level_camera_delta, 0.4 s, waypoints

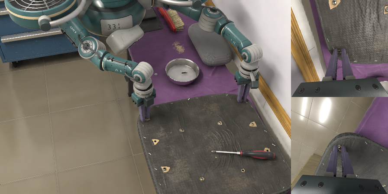R 7 1087 862, 4 100 -4, 81 -1 58, 10. L 393 1086 958, 4 100 -5, -98 3 -18, 10. Camera 1170, 1 75 66, 100 -1 0

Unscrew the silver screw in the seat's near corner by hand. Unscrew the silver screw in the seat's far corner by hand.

R499502501496388505490 L499501501495389505490
